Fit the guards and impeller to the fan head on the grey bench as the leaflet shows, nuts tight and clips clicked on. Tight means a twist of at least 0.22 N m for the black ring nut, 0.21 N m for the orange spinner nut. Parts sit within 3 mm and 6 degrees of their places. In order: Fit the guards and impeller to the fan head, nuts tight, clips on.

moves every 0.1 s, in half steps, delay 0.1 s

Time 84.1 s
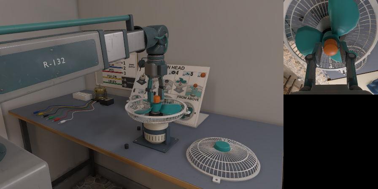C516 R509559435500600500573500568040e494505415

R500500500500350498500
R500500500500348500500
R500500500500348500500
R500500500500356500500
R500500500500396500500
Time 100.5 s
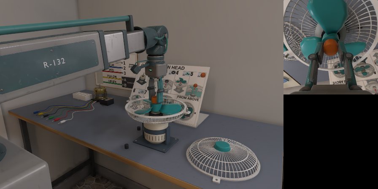C516 R509559435500600500436500577031e493505415

hold
R500500500500546500500
R500500500500594500500
R500502500500632500500
R500502500500646500500
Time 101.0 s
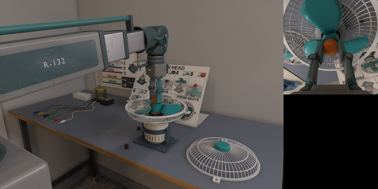C516 R509559435500600500461500592030e493505415

R500502500500648500500
R500502500500650500500
R500502500500650500500
R500500500500652500500
R500500500500652500500
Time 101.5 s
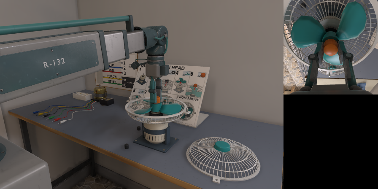C516 R509559435500600500550500587030e493505415

R500500500500650500500
R500500500500650500500
R500502500500650500500
R500502500500652500500
R500502500500652500500
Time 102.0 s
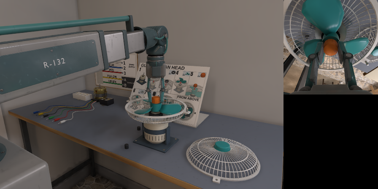C516 R509559435500600500599500490030e493505415

R500502500500650500500
R500502500500650500500
R500502500500650500500
R500502500500652500500
R500502500500650500500
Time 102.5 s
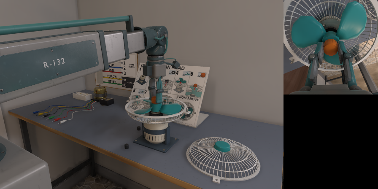C516 R509559435500600500541500409030e493505415

R500500500500650500500
R500500500500650500500
R500500500500652500500
R500500500500652500500
R500500500500650500500
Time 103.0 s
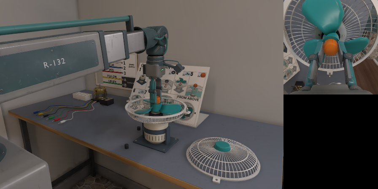C516 R509559435500600500441500419030e493505415

R500502500500650500500
R500502500500650500500
R500502500500652500500
R500502500500644500510
R500500500500604500509
